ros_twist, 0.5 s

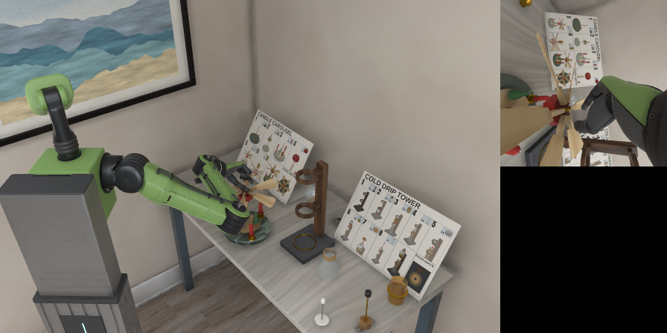R 399 -491 974, -13 -67 -73, 94 -31 11, 15, tips 15 25 125, 15 67 126, 6 43 74, -10 40 66. Base. Camera -1086 -627 2052, 83 7 -55, 6 -100 -4

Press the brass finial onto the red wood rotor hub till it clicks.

twist: {linear: {x: 0.037, y: 0.006, z: 0.041}, angular: {x: 0.07, y: 0.03, z: -0.16}}
gripper: {position: 0.028}
thumb: {thumb_x: 0.001, thumb_y: -0.019, thumb_z: 0.000}
index: {index_x: 0.001, index_y: 0.018, index_z: 0.000}
middle: {middle_x: 0.000, middle_y: 0.000, middle_z: 0.000}
ring: {ring_x: 0.000, ring_y: 0.000, ring_z: 0.000}
cmd_vel: {linear: {x: 0.000, y: 0.000}, angular: {z: -0.002}}
